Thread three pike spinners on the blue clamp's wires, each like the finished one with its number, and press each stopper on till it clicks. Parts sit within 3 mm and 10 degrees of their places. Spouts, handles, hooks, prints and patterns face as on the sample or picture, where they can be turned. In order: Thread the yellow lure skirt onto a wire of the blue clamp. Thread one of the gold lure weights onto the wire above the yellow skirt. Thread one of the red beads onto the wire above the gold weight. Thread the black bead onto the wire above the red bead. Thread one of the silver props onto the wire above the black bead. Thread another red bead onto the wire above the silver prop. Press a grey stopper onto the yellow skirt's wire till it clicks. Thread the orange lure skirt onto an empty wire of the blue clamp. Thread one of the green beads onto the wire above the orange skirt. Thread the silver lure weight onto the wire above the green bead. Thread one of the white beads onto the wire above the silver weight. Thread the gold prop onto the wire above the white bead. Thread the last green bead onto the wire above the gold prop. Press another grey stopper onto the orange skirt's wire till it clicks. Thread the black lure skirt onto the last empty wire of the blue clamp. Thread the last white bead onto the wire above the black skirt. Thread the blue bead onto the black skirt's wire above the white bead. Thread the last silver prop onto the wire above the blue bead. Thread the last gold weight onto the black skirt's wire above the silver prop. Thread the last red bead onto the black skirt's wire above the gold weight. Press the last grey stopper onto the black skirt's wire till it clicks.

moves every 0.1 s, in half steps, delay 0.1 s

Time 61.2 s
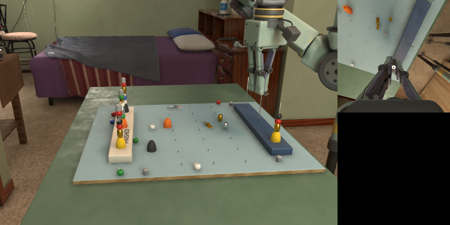C521 R554550425500600500591500542009e562506513

R530492464499534498500e473496465
R526496469499528498500e472504468
R519502479500520500500e476510476
R511506488500512500500e481512484
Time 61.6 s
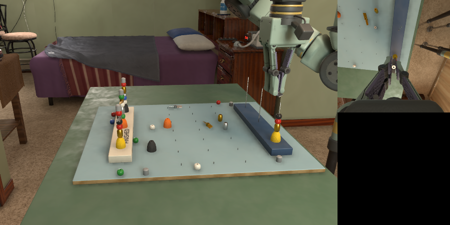C521 R560548417500600500598500519009e556505506

R505508493e484516490
R502508496499502498500e485518495
Re490512495
hold
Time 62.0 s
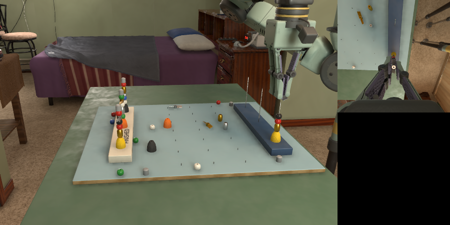C521 R562549415500600500599500513009e553508503

hold
hold
R500504500
R500508500
R500510500
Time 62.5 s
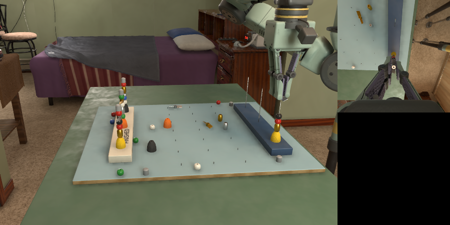C521 R562550415500600500599500513009e552508503

R500510500501500502500
R500510500
R500508500
R500506500
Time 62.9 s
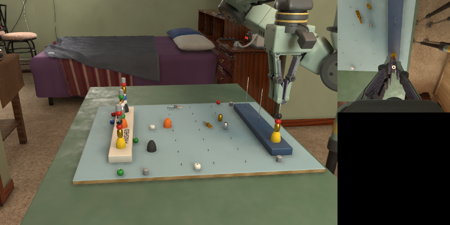C521 R562552415500600500599500513009e552509503

hold
hold
hold
R500512500
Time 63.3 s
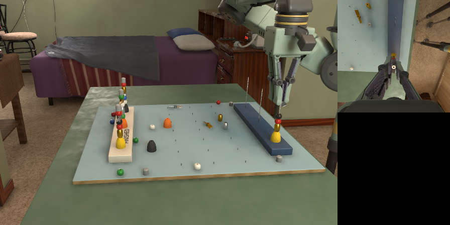C521 R562552415500600500599500513009e552509503

R500524500
R500526500
R500520500
R500512500
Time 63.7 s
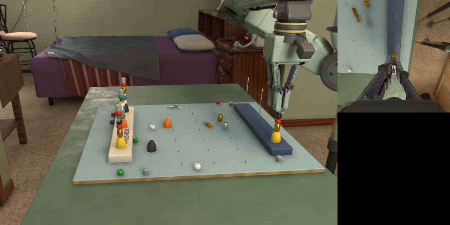C521 R562557415500600500599500513009e551510503

R500506500499500498511
hold
R500502500
hold
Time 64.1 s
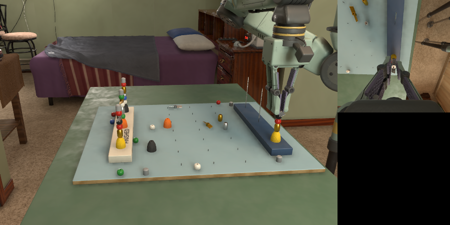C521 R562558415500600500599500513016e551511504

hold
hold
R498480501
R493458504501498502500
R472442511501490502500
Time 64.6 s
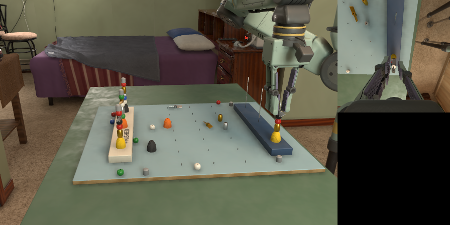C521 R562557415501600500599499513020e551511504

R450440522500480500500
R428448530500470500500
R418460537500464500500e500520516
R412470539500462500500e513504521
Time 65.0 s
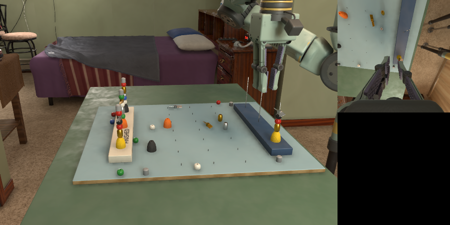C521 R552545419500600500597500526020e552512505

R409478539501462502500e523486520
R409484539501464502500e515490514
R409490539501462502500e514490509
R408494540501462502500e504500505
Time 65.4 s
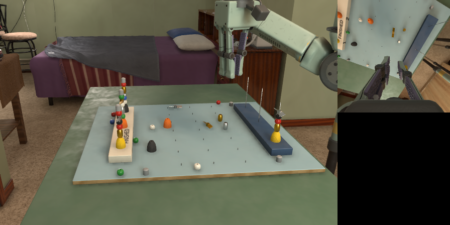C521 R534539427501600500586500550020e554512509

R409496539500462503500e503496500
R411498538500462503500e500496497
R409500539500462503500e491504492
R409504539501462502500e484512488
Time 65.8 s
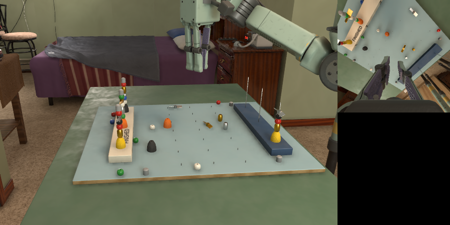C521 R517538435501600499572500570020e555512509

R410506536501462502500e491494484
R411508538501462502500e489496481
R411508538500462503500e482506479
R408512537500462503500
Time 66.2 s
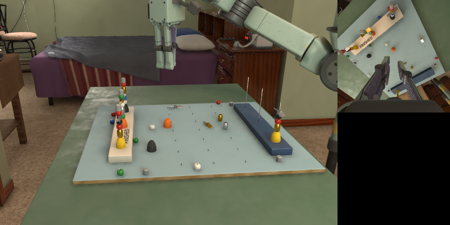C521 R499539443501600500550500586020e552512506

R408514537501464504500
R411516538503464503500
R411520538501462502500
R411524538500462503500
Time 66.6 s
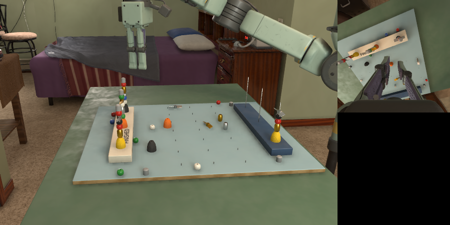C521 R480541451501600499526500597020e546515499

R408530537501462504500
R418536534503466503500
R429546528503470503500
R455558515501482502500
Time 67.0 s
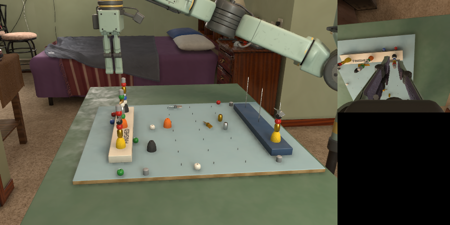C521 R460547460501600499496501600020e540518487

R480568507501492502500
R493576501
R498578501
R499562498500500503500
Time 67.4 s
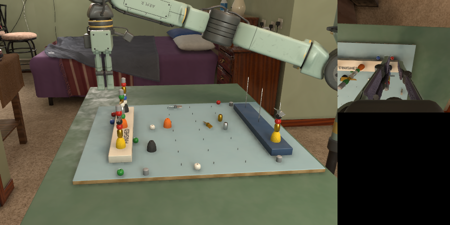C521 R454561462501600500488500599020e537525486

R500542500
R502522499
R500514500
hold
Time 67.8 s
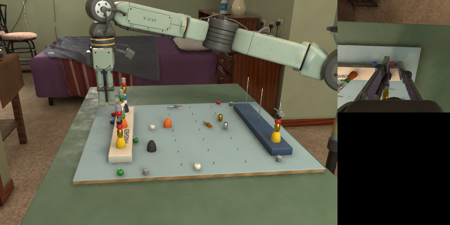C521 R454571462500600500488500599020e538530491

hold
hold
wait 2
R499518496
R499534493
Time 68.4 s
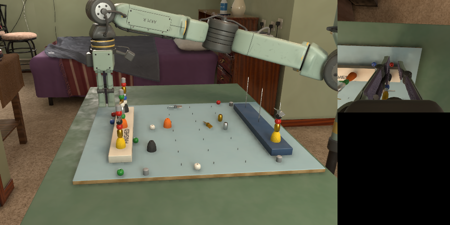C521 R454572462500600500488500599020e538530491

R498540494
R499528498
R500518500
R501510502
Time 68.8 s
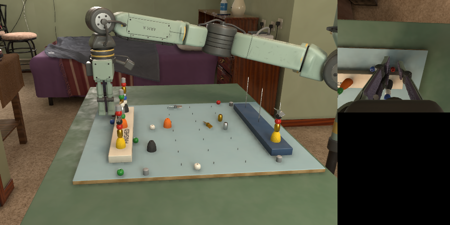C521 R454578461500600500488500599020e537534492

R500504506
R498500510
R498500513
R499500514
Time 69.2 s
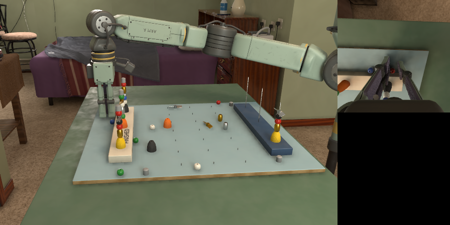C521 R454580462500600500487500599020e537534492

R497500515
R497500515
R497500515
R497500515
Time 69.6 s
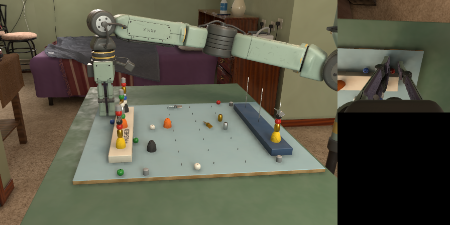C521 R453580465500600500488500599020e538534493

R497500515
R499500514
R499500514
R497500515
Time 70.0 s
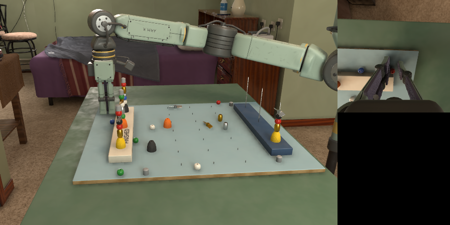C521 R453580468500600500488500599020e538534494

R497500515
R497500515
R501498513
R499498508
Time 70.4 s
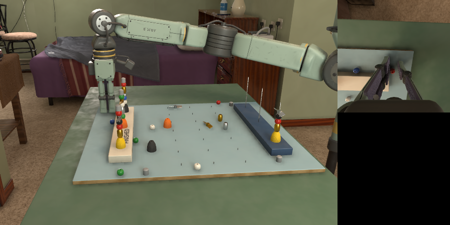C521 R453580471500600500487500599020e538534495

hold
R500498497
R502486496
R500476497500504500508
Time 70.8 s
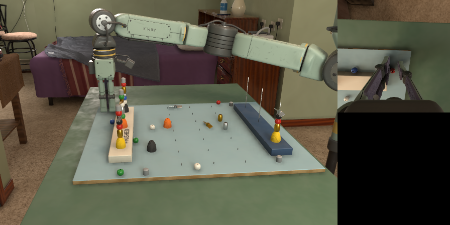C521 R452579472500600500488500599020e539534495

R502478499500512500500
R503490500500522500500
R504494502500530500500
R506494500500536500500
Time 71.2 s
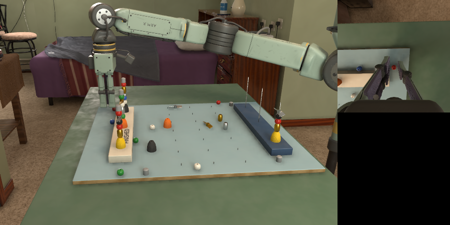C521 R453576472500600500496500600020e539532494

R506494500500538500500
R506496500500536500500
R506498500499536498500
R504496499499536498500
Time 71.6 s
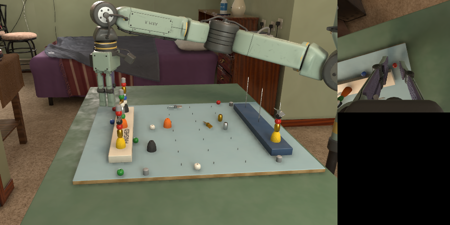C521 R454574472500600500522500598028e539532496

R504496499500538500500
R506496500500538500500
R506496500500538500500
R506496500500536500500
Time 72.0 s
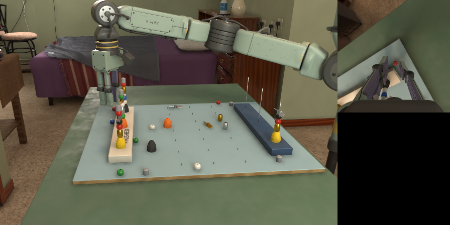C521 R455574472500600500547500588028e540531497

R506496500500536500500
R504496502500536500500
R504496502500534500500
R504496499500530500500
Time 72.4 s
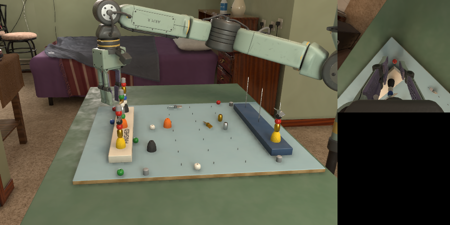C521 R456573472500600500569500572028e541530498

R503496500500522500500
R503496500500514500500
R501498502500508500500
R500498500
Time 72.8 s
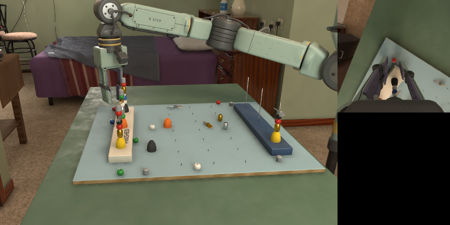C521 R457572472500600500580500559028e541530499

hold
hold
hold
R502516499
R502532499
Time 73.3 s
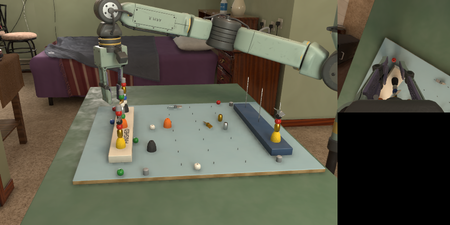C521 R457572472500600500581500558028e541530499

R500538500
R501528502
R501516502
R500510500
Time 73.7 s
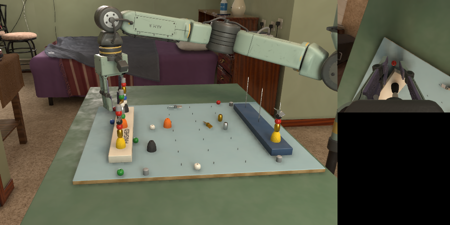C521 R457578472500600500581500558028e542533500

hold
hold
R500500500499500498480
hold
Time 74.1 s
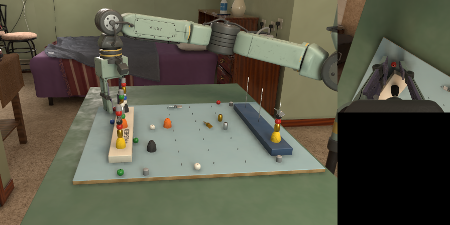C521 R457579472500600500581500558028e542534501

R500502500
hold
hold
hold
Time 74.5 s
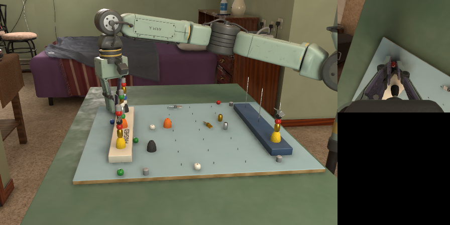C521 R457580472500600499581500558012e541534500

hold
hold
R500484500
R500466500
R500436500501500502500
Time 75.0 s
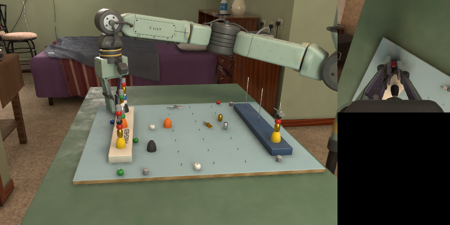C521 R457579472500600499581500558012e541533500

R500412500
R500394500
R502398499
R510414494502498499500
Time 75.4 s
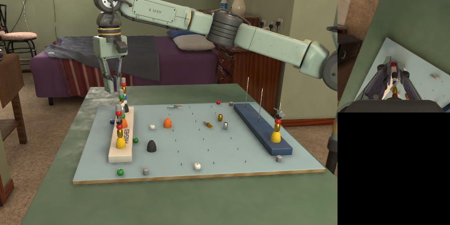C521 R457562472500600500581501558012e541525496

R527438485502492499500
R553452470500484500500
R577462457500478500500e530492553
R591472450499474498500e533496556
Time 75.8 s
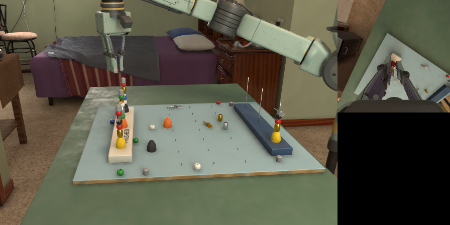C521 R463547469499600500578500563012e544517495

R597480447499472498500e540482552
R600486445499472498500e541472544
R600490445499472496500e534480534
R602494443499472496500
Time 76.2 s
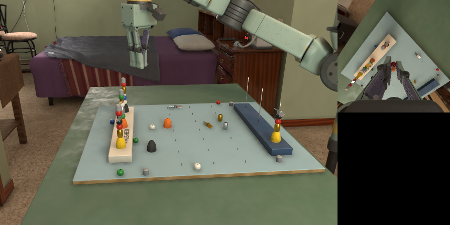C521 R482542458498600501564500577012e552514507

R600496445497472497500
R598498445499472498500
R598500445499472498500
R599502443500472497500
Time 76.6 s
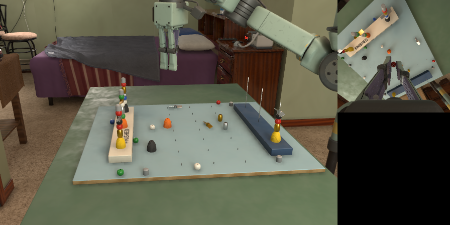C521 R503541447499600501547500588012e557512512

R600502445499472496500
R599504443497472497500
R599506443499470498500
R598508445500472497500
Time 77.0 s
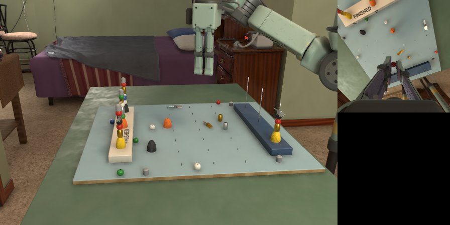C521 R524542435499600500528500596012e558512513

R599510443500472497500e489490481
R601512442497472497500e488488476
R596514446497472497500e481494469
R589518450499474498500e469506461
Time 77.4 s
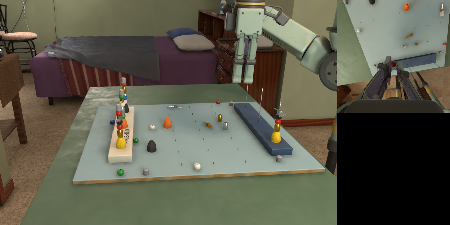C521 R544544424499600501508499600012e556509509

R575520456499478498500
R553518470499486498500
R532514482499492498500
R515512490499496498500
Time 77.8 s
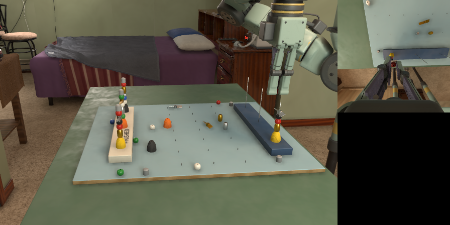C521 R559547416499600501494499600012e551509502

R508510493
hold
R500502500500498500500
R500500500
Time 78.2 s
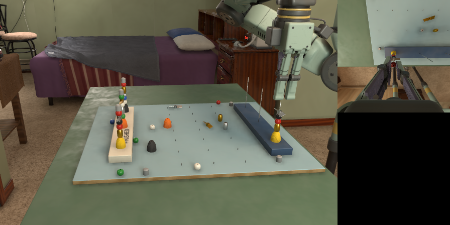C521 R562549414500600500491500600012e550510501

hold
hold
hold
R500502500
R500506500
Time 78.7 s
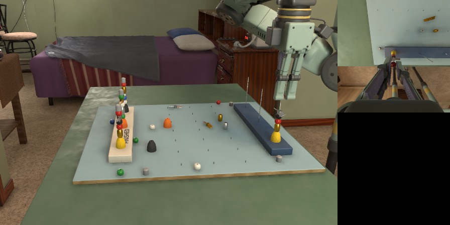C521 R562549414500600500490500600012e550510500

R501508502
R501510502
R500510500
R500512500
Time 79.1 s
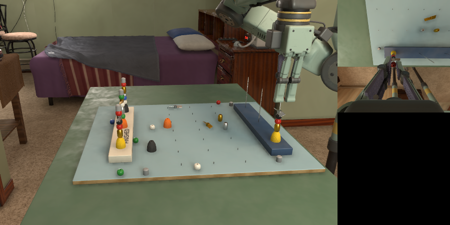C521 R562551414500600500490500600012e550510501

R500512500
R500512500
R500510500
R500510500
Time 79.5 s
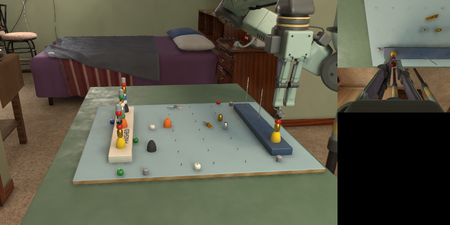C521 R562554414500600500490500600012e549512501

R500510500
R500512500
R500510500500500500512
hold
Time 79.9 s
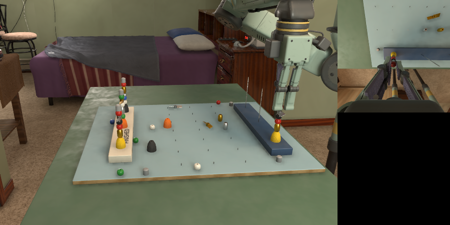C521 R562556414500600500490500600012e549512501

hold
hold
hold
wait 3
R499482498500498500503
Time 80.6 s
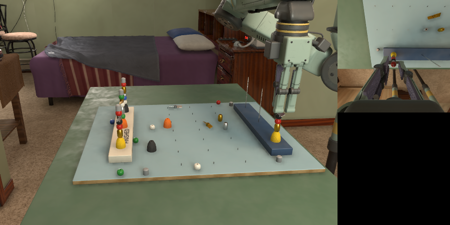C521 R562556414500600500490500600024e549513501

R499468496500494500500
R499468490500484500500
R497476484500474500500
R494484478500466500500
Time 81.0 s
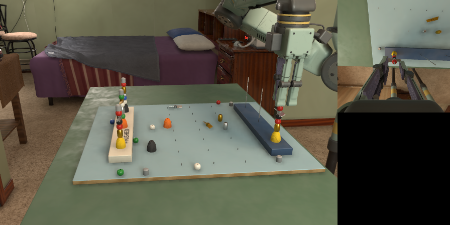C521 R562551413500600500485500599027e548512499

R495490476500464500500
R497496476500462500500
R497500476500460500500
R495506476500460500500e481514469
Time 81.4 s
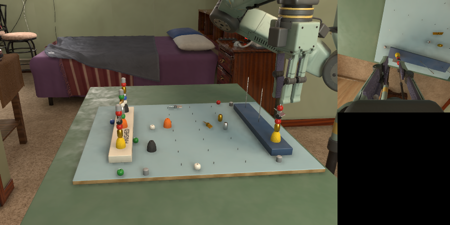C521 R561549408500600500460500592027e544514493

R495510476500462500500
R496516477500462500500e486512475
R497522476500460500500e494498484
R495534476500462500500e494502487
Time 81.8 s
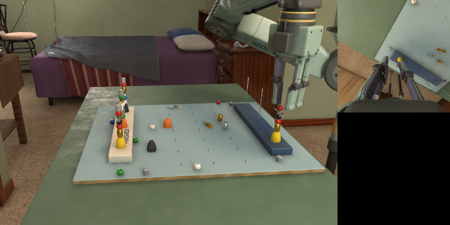C521 R561550404500600500439500579027e540517486

R496544477500464500500e486522483
R497564481500470500500
R498574489498480501500
R500564494498490501500
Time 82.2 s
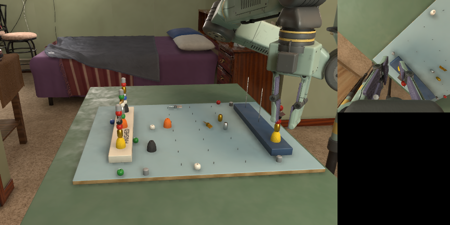C521 R559560398500600501419500558027e537521483

R500544497
R500526500
R500516500
R500506500500500500500
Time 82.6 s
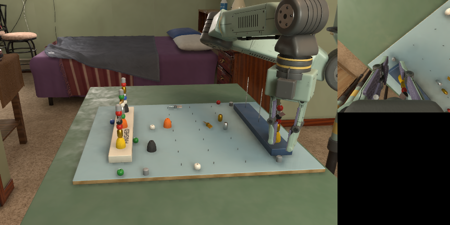C521 R559571398500600500416500554027e536527483

hold
hold
hold
R498516501
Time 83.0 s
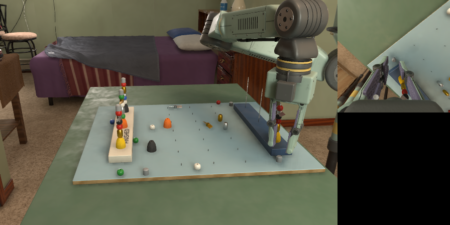C521 R559571397500600500416500554027e536527483

R498532501
R500536500
R500528500
R500518500
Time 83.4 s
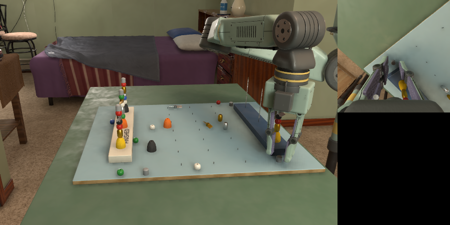C521 R559577398500600500416500554027e535530483

R500510500
R500504500
hold
R500500500499500498473
